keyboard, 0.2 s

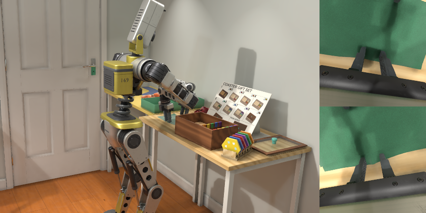R 79 671 2272, 17 98 10, 51 0 -86, 32. L 181 671 2336, -18 98 -11, -52 0 85, 33. Base. Camera 686, 1 25 97, 100 -4 0

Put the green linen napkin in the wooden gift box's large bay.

R> f1 s1 x5 L> f1 s1 x7
